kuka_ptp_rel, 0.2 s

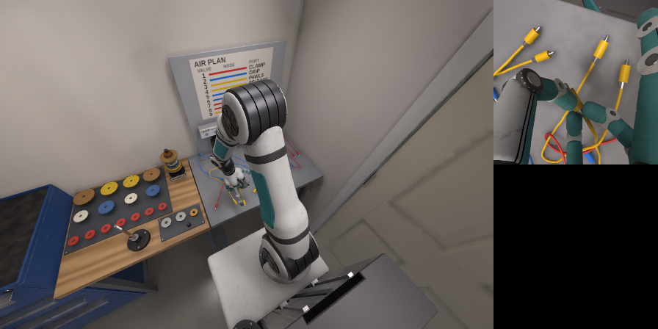R joints -5 26 125 -23 40 -27, 446 -30 72, -13 -27 -95, 60 74 -29, 12, tips 0 -11 130, 94 -31 143, 10 11 132, -10 11 132, -94 -31 143. Torso joints 738. Base. Camera 11 152 820, 57 -29 -77, -45 -89 0

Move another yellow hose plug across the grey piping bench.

PTP_REL {A1 -0.78, A2 0.69, A3 -0.52, A4 7.17, A5 1.63, A6 8.60}
GRIP(8.6)
